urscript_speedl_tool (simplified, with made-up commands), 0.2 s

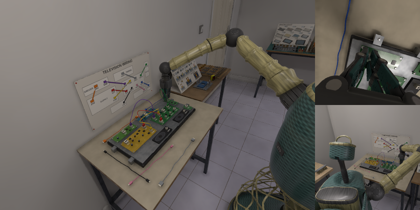R 27 646 1082, 0 100 -1, 80 -1 -60, 8. Base. Camera 718, -4 55 83, 100 7 0

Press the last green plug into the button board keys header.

speedl(in_tool([0.017, 0.002, -0.009, 0.00, 0.00, 0.00]), a=5)
rq_move(242)
set_base([0.000, 0.000, 0.00])
